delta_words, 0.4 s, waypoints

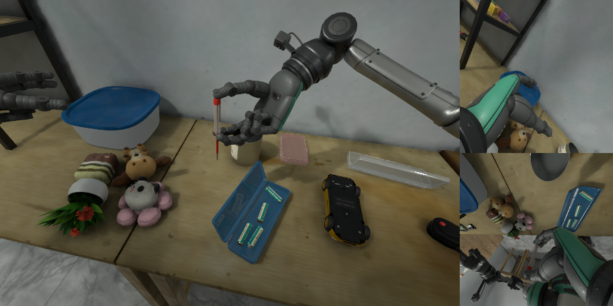R -7 185 299, -90 1 -43, 1 100 0, 62, tips 15 6 125, 23 83 125, 6 83 126, -10 42 60, -21 40 54. L -298 163 328, 74 21 64, 65 1 -76, 96, tips 15 12 123, 23 -106 124, 6 -106 125, -10 -40 67, -21 -39 60. Base. Head -6 25. Camera 417, 2 67 74, 100 -4 0

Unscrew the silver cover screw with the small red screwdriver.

R right 5 up 1 near 1 tipaway 0 close 15t500505499i500498500m500498500r500499500l500500500 L right 4 up 2 near 1 tipaway 0t500500500i500500500r500500500l500500500 B467441433 E500500
